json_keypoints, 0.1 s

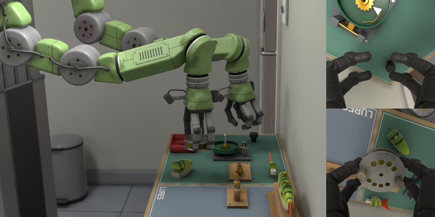R 555 -51 892, 0 0 -100, -56 83 0, 58, tips 19 -37 146, 18 37 146, -18 39 146, -18 -37 146. L 603 235 851, 10 12 -99, -78 62 0, 29, tips 19 22 131, 18 -22 131, -18 -23 131, -18 23 131. Base. Camera 1024 -1315 1359, -40 88 -27, 92 40 -4
{"right": {"points": [555.4, -50.2, 1012.4, 577.1, -82.7, 892.4, 533.0, -18.3, 892.4], "thumb": [18.7, -36.7, 146.4], "index": [18.4, 37.3, 146.3], "middle": [-18.4, 38.7, 146.5], "ring": [-18.4, -36.9, 146.3]}, "left": {"points": [591.7, 220.9, 969.4, 584.0, 250.5, 850.8, 622.4, 220.2, 850.9], "thumb": [18.7, 22.4, 130.8], "index": [18.4, -22.4, 131.1], "middle": [-18.4, -22.7, 130.6], "ring": [-18.4, 22.9, 130.8]}, "base": [0.0, 0.0, 0.000]}

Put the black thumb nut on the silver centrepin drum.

{"right": {"points": [559.3, 16.3, 1008.3, 577.0, -9.9, 888.3, 541.3, 42.3, 888.3], "thumb": [18.1, -25.2, 144.8], "index": [19.4, 19.5, 142.6], "middle": [-17.4, 19.0, 141.8], "ring": [-17.4, -19.5, 142.5]}, "left": {"points": [610.3, 282.4, 952.9, 589.4, 299.0, 833.3, 637.1, 286.9, 833.4], "thumb": [18.7, 22.6, 130.8], "index": [18.4, -22.7, 131.1], "middle": [-18.4, -22.6, 130.5], "ring": [-18.4, 23.2, 130.8]}, "base": [0.1, 0.2, 0.000]}
